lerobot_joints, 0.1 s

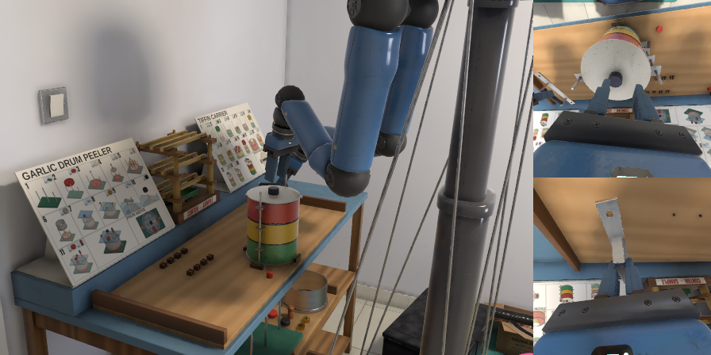R joints 27 1 88 19 -65 -45, 514 -360 906, 50 9 -86, -23 97 -3, 16. L joints -41 3 116 -4 -109 22, 388 -30 1049, 18 -6 -98, 29 96 -1, 42. Torso joints 834. Base. Camera -168 1253 1480, 40 -87 -30, -91 -42 3
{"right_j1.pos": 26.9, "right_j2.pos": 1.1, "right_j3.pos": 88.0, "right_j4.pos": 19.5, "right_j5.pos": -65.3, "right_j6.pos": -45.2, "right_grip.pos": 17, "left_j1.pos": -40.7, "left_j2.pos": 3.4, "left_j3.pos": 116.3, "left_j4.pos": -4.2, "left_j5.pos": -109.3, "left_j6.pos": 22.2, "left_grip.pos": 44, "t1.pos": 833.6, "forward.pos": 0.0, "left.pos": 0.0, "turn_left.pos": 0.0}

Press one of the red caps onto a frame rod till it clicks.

{"right_j1.pos": 24.2, "right_j2.pos": 0.4, "right_j3.pos": 96.9, "right_j4.pos": 20.2, "right_j5.pos": -76.6, "right_j6.pos": -52.3, "right_grip.pos": 0, "left_j1.pos": -38.9, "left_j2.pos": -2.4, "left_j3.pos": 122.8, "left_j4.pos": -3.6, "left_j5.pos": -109.8, "left_j6.pos": 17.4, "left_grip.pos": 38, "t1.pos": 833.6, "forward.pos": -0.1, "left.pos": 0.2, "turn_left.pos": 0.0}
